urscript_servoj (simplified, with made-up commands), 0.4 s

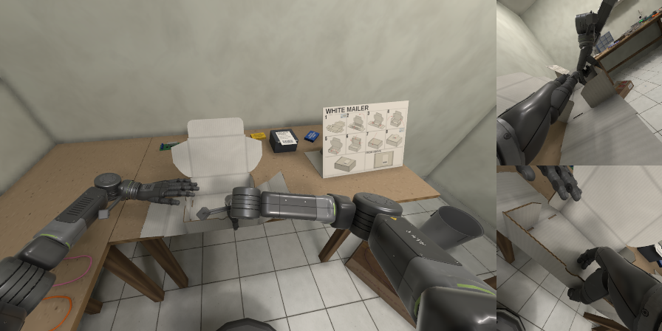R joints 63 26 -79 110 32 -86 73, 449 -27 800, -8 0 -100, 99 12 -8, 56, tips 16 17 125, 24 93 126, 6 84 124, -10 40 62, -21 39 56. L joints 57 33 -52 50 129 -84 -94, 524 163 812, -9 -56 -82, 3 82 -56, 28, tips 55 -104 74, 27 -141 99, 4 -153 102, -17 -145 98, -40 -123 85. Torso joints 255. Base. Head -10 38. Camera 113 -13 1351, 73 -13 -67, -17 -99 1
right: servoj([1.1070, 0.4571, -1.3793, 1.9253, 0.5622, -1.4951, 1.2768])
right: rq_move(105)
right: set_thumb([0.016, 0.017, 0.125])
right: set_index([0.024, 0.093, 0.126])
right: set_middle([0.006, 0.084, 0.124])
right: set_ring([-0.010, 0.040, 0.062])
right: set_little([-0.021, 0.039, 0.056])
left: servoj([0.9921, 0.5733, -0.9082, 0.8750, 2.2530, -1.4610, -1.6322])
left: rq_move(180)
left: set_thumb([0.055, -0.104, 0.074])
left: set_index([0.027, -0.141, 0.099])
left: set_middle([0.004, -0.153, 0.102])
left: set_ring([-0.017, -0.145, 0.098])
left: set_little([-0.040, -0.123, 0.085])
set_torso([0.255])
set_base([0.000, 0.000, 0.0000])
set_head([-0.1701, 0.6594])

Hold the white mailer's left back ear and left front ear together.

right: servoj([1.1030, 0.4537, -1.3806, 1.9063, 0.5917, -1.4988, 1.2658])
right: rq_move(150)
right: set_thumb([0.015, 0.015, 0.124])
right: set_index([0.023, 0.081, 0.126])
right: set_middle([0.006, 0.080, 0.125])
right: set_ring([-0.010, 0.040, 0.058])
right: set_little([-0.021, 0.040, 0.053])
left: servoj([0.9804, 0.5444, -0.9183, 0.8159, 2.2462, -1.5214, -1.6440])
left: rq_move(178)
left: set_thumb([0.056, -0.104, 0.074])
left: set_index([0.027, -0.143, 0.097])
left: set_ring([-0.018, -0.142, 0.100])
set_base([0.000, 0.000, 0.0002])
set_head([-0.1690, 0.6592])
